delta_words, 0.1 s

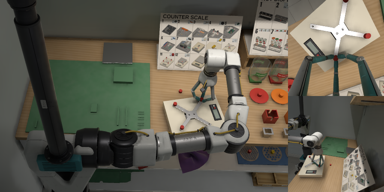R 339 1306 944, 1 100 2, -58 -1 81, 12, tips 0 -14 198, 11 5 198, -10 6 198. Base. Camera 2161, 4 81 59, 100 -5 0

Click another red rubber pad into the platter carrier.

R down 7 away 1 tipaway 0 close 12t500513495i483489492m516489493 B500500500
